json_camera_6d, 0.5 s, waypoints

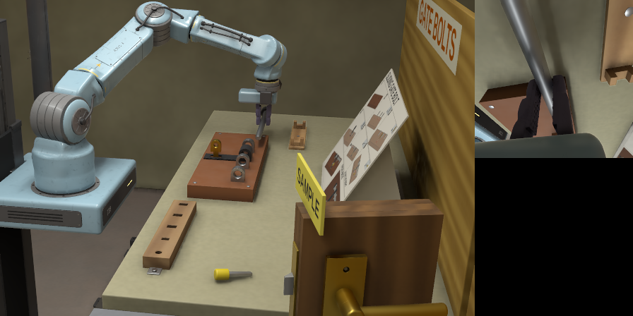R 81 -106 1900, -2 94 35, 99 6 -11, 15. Camera 610, 2 -94 -34
{"arm": {"position": [0.081, -0.106, 1.900], "rotation": [0.125, -0.346, 0.930, 0.992, 0.063, -0.110], "gripper": 0.015}}

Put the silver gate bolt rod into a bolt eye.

{"arm": {"position": [0.058, -0.093, 1.887], "rotation": [0.127, -0.340, 0.932, 0.992, 0.068, -0.111], "gripper": 0.000}}
